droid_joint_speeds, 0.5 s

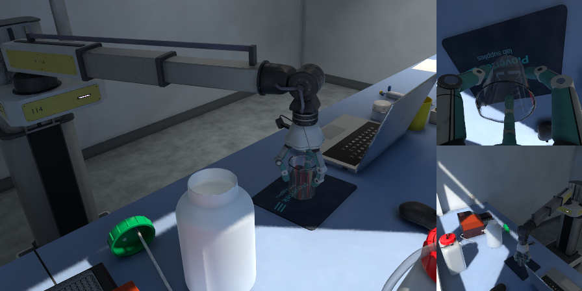R joints -22 257 252 0 -90 -31, 935 349 58, 1 0 -100, 61 79 0, 63, tips 0 -42 147, 31 18 146, -34 20 146. Torso joints 725. Camera 1446 -327 593, -69 55 -47, 65 76 -7

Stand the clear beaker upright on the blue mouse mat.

[0.00, 0.000, 0.000, 0.00, 0.00, 0.00, 0.66, 0.000, 0.000, 0.000, -0.002, 0.000, 0.000, -0.002, -0.003, 0.002, 0.000]
